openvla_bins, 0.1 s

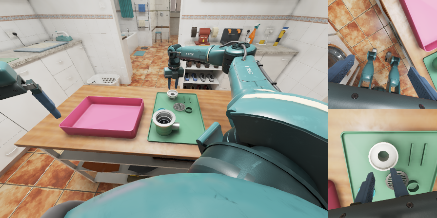R 56 -142 701, 0 74 68, 99 -10 11, 33. L -311 37 239, 0 73 68, 74 -46 49, 110. Base. Head -42 43. Camera 487, 0 -73 -68

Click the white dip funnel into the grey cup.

129 128 133 128 128 128 75 128 128 128 128 128 128 255 128 128 128 128 128
